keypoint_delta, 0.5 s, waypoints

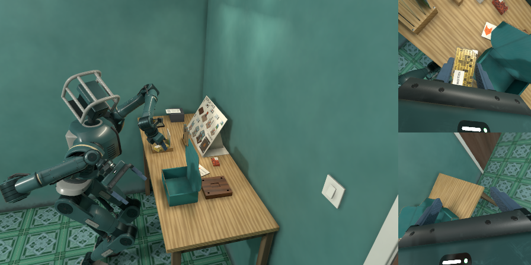R -223 758 895, 79 58 -20, -49 41 -77, 110. L -168 833 1360, 33 87 36, 72 1 -70, 47. Base. Camera 1029, 2 48 88, 100 -5 0

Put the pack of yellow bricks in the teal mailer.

R500500500 L500500500493500507507500493 B541417473
